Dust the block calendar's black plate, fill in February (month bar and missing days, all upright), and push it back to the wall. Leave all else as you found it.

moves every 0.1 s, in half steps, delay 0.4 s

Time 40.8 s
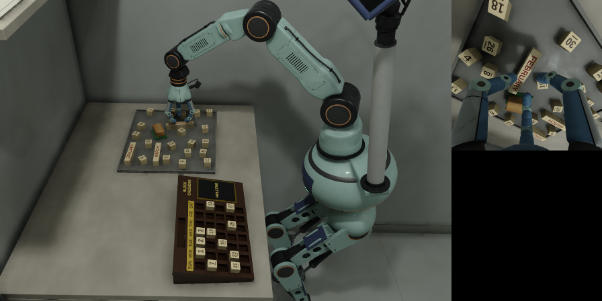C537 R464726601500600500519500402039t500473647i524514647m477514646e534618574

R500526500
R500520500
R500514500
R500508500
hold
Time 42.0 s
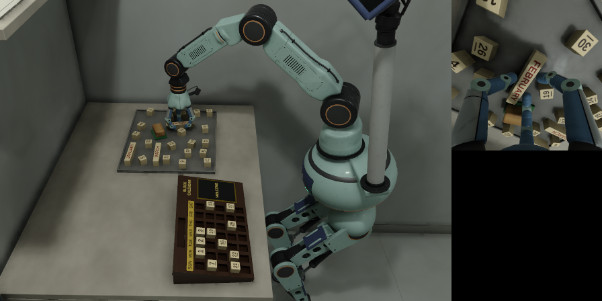C537 R463733601500600500519500402039t500473647i524514647m477514646e531621575

Rt500503501
Rt500504500
Rt500505500
Rt500505499
Rt500505499i500499500m501499500
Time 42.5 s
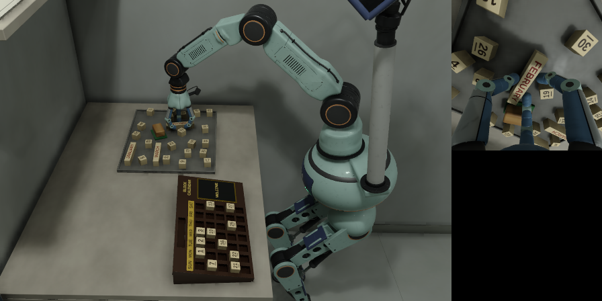C537 R463733601500600500519500402035t500478649i523514646m477514646e531621575

Rt500506499i501498500m501498501
Rt500507499i501497500m501496501
R500496500t500507498i501496500
R500482500t500510496i501495500m501494499
R501466498t500511495i500495499
R502460488500504500500
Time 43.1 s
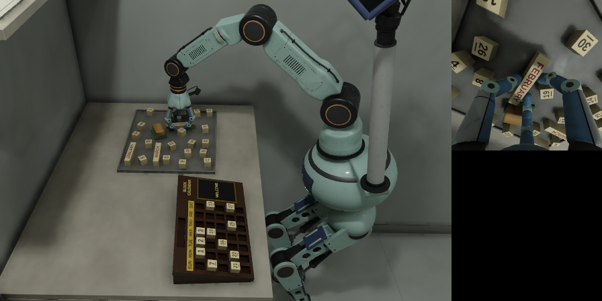C537 R463733601500600500519500402033t500482649i523514647m477515647e531621575

R503464472500508500500
R505472447500518500500
R509482423498526499500
R511488400498532499500
R511488387498538499500
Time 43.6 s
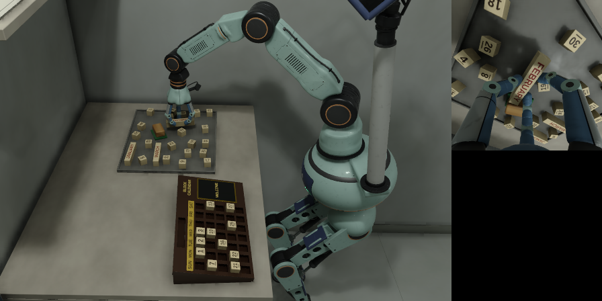C537 R464727600500600500517500402032t500483649i523514647m477515648e533618574

R513490382497540501500
R513490380497542501500
R513490382498542499500
R511492381498540499500
R512494379498542499500
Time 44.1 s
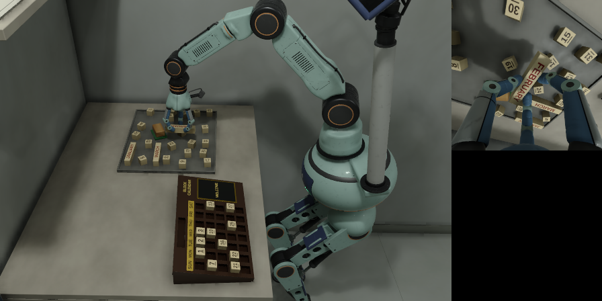C537 R466722577500600500491500400032t500483649i523515647m477515648e538611564

R512492379497542501500
R513492382497540501500
R513492382496540499500
R513494382496542499500
R513494380497542501500
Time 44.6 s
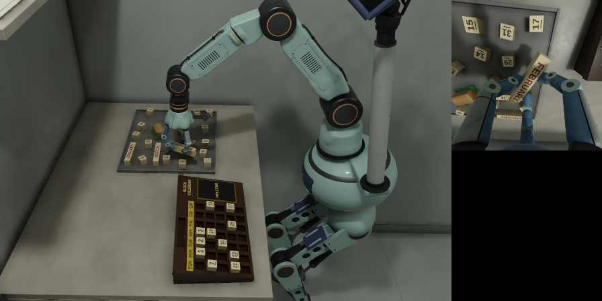C537 R470720544499600500454500411032t500483649i523515647m477515648e542607551

R513494382497542501500
R513496382496542499500
R511496381496540499500
R511496381496540501500
R513496380497542501500
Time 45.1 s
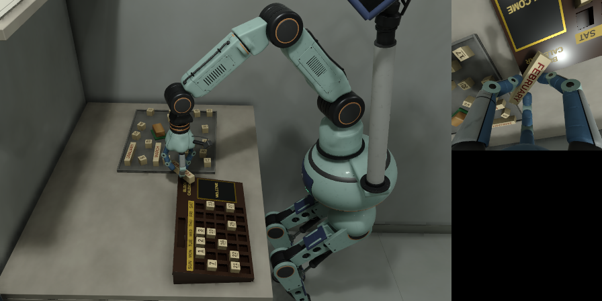C537 R473717511498600500423499436032t500483649i523515647m477515648e543608539

R513496382498542499500
R512498396496536499500
R510498415496530501500
R505498441497520501500
R504502463498512499500
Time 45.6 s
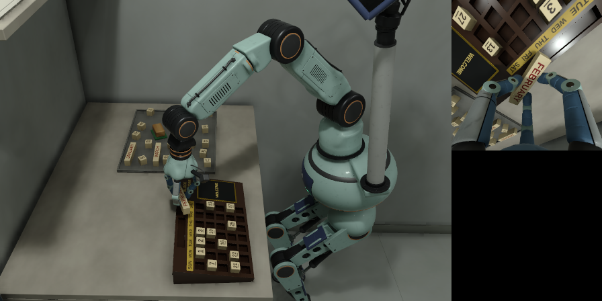C537 R477716478498600499405498470032t500483649i523515647m477515648e542615524

R501502484498506499500
hold
hold
hold
R499510497502500501500
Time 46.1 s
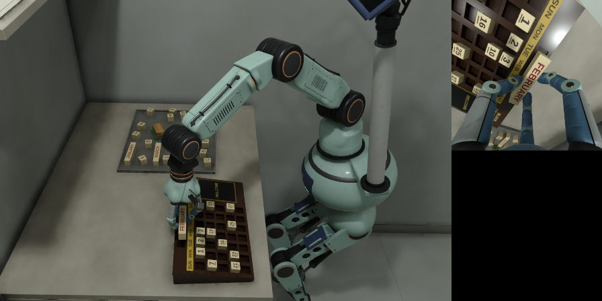C537 R479716457498600498400498494032t500483649i523515647m477515648e541622513

R499520496504500501500
R499522497
R498516499502500501500
R497510501
R497506501
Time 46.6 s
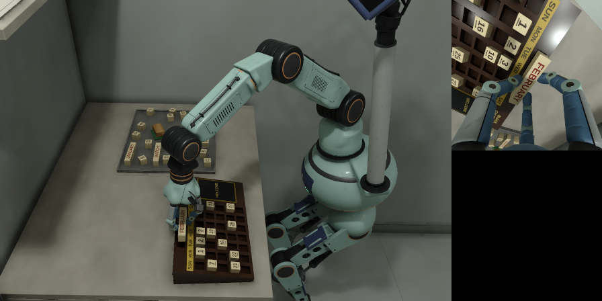C537 R479717456498600498400497495032t500483649i523515647m477515648e540623513

R495504502
R494502504
R499502502502500507500
R502506501503500516500
R504508499502500518500
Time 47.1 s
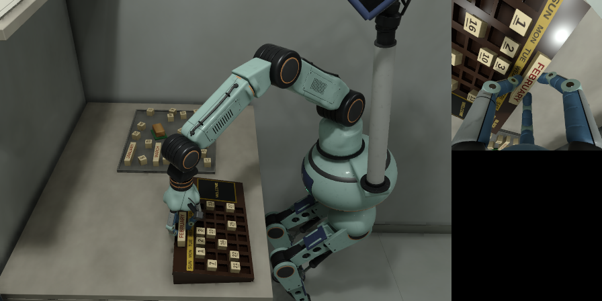C537 R479721456497600500400497495032t500483649i523515647m477515648e539625511

R504508499501500517500
R503506499501500511500
R501504498
R500504500
hold
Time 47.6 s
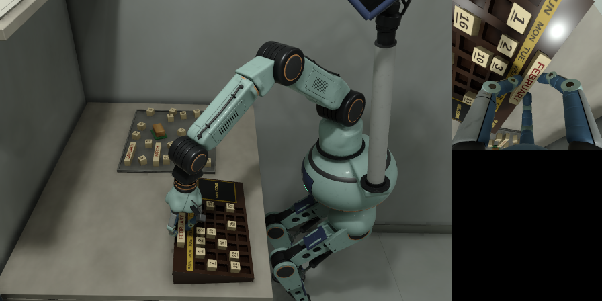C537 R478722456488599501401488495032t500483649i523514647m477515648e541623511

hold
hold
Rt500497499i503502500m497502500
hold
Rt500497499i503501499m497501499
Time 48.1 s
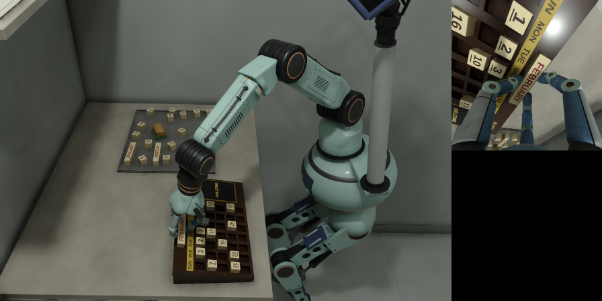C537 R478723456484599502401484495032t500483649i523514647m477515648e543621511

Rt500497499i503501500m497501500
Rt500497499i501500500m498500500
Rt500497499i501500500
Rt500496499
Rt500496499
Rt500495500m499500499
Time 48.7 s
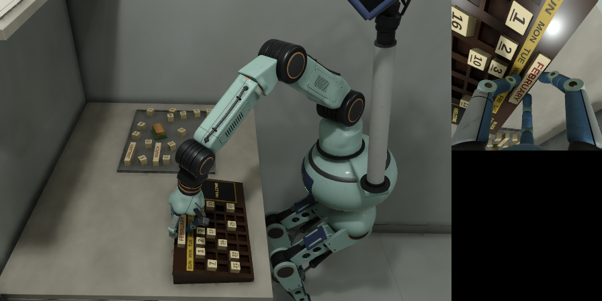C537 R479723456484599502401484495039t500479648i526516646m474516647e543621511

hold
hold
hold
R502486501
R504472501
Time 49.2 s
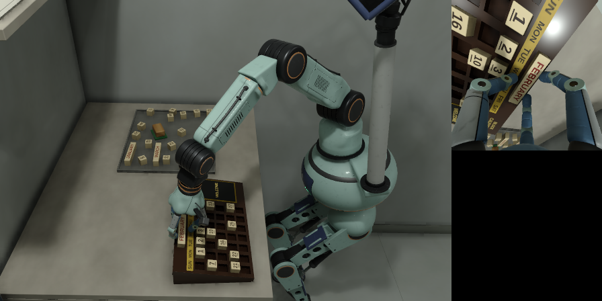C537 R478723456484599502401484495044t500473646i527516646m473516647e543621511

R504470512
R500476530500502500500
R492484554501504498500
R486492578499504497500
R483498600499506497500
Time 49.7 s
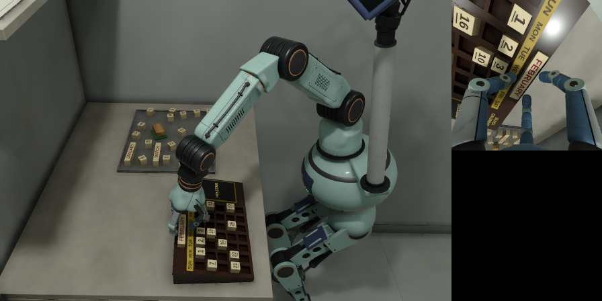C537 R479719457484599501401484495046t500471647i527516646m472516646e544620512

R480500614499508497500
R480502620499508496500
R480504622499508496500
R478504621499508496500
R478504619501508496500
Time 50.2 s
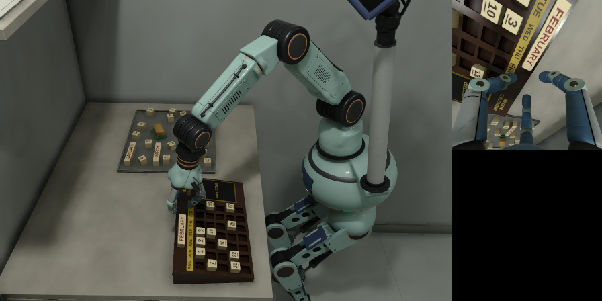C537 R476717477485599501401485499046t500471647i527516646m472516646e545613522

R480504622501508498500
R480504620501508498500
R478504619501508496500
R478506619499508496500
R478506621499508497500
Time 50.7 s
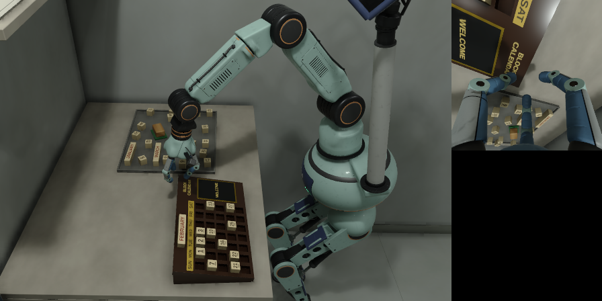C537 R470718510489599501401489507046t500471647i527516646m472516646e544607537

R480504622501508498500
R480506620501508496500
R478508619501508496500
R478508619501508496500
R478506619501508498500
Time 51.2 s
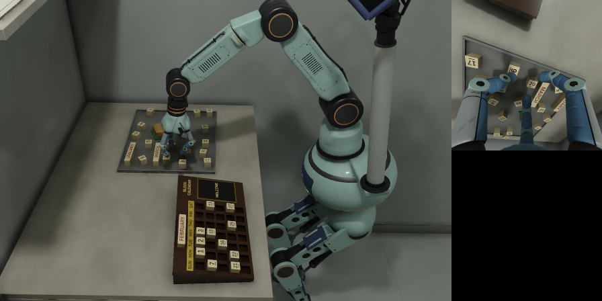C537 R464719544492600500401492515046t500471647i527516646m472516646e542607550

R480506620501508498500
R480508620501508496500
R478510619501508496500
R478510621501508498500
R478508621501508498500
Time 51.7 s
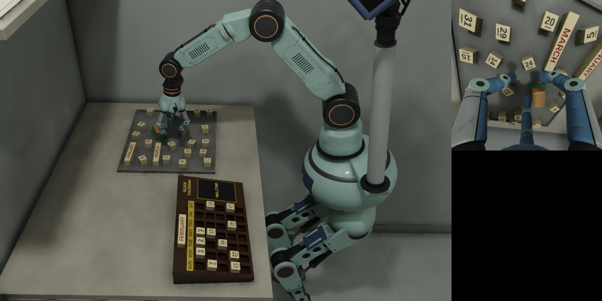C537 R459721577495600500403495522046t500471647i527516646m472516646e536613562

R480508616501506498500
R482508604501506498500
R486508586501506498500
R490506560
R493506538503502499500
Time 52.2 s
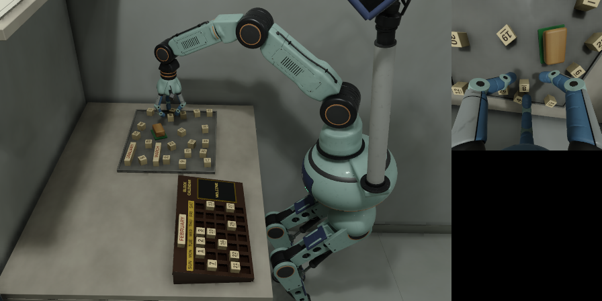C537 R453723611499600500404499529046t500471647i527516646m472516646e529625578

R496502518
R499500504
hold
hold
hold
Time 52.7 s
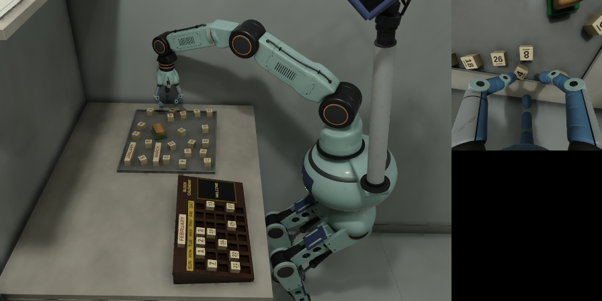C537 R450725629500600500406500533046t500471647i527516646m472516646e524639590

hold
Rt500495500i498498501m502499501
hold
Rt500495500i498498501m502499501
Rt500495500i497499501m502499501
Ri497499501m502499501
Rm502499501
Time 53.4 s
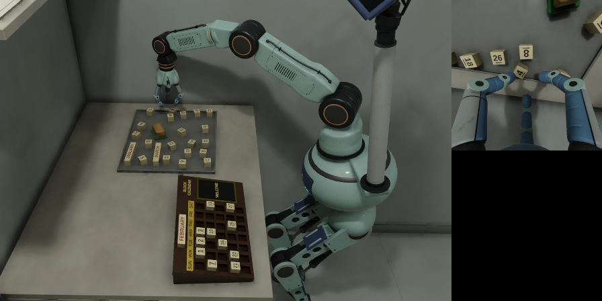C537 R450725629500600500406500533047t500469647i527515647m473516647e524639590

Ri498498501m502499501
Ri498498501m502499501
Ri498498501m502499501
Ri497499501m503498501
Ri497499500
Ri496498500m503498500
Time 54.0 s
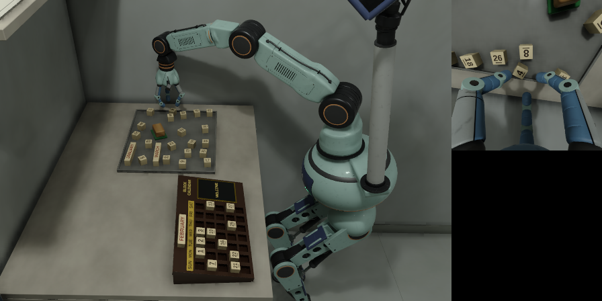C537 R450725629500600500406500533045t500463647i523513649m476514649e524639590

R500502500m503498499
R497514501500502500500i497498499m504498499
R497526501500504500500i496498499
R497530501i496498499m503498500
R500526500i497498499m503498500
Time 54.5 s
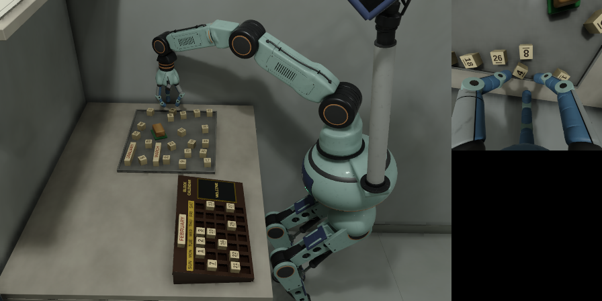C537 R450725629500600500406500533039t500463647i519511650m479512650e524639590

R500520500i497498499m503498499
R500514500i497498499m504498499
Ri497498499m504498499
R500502500i497498499
Ri497498499m504498499
